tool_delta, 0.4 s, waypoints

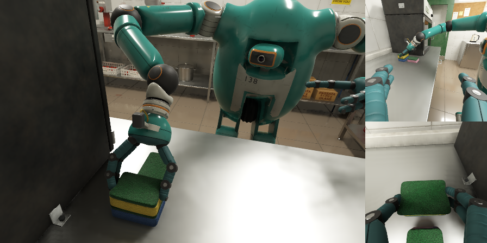R -75 319 294, -16 70 -70, -97 0 22, 84, tips 0 -55 145, 12 45 147, -12 46 146. L 390 192 516, -98 17 -2, -2 2 100, 126, tips 0 75 145, 12 -74 147, -12 -74 147. Camera 377, 2 50 87, 100 -5 0

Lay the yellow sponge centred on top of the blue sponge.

R515501479500500500542t500481500i500528500m500528500 L499499500
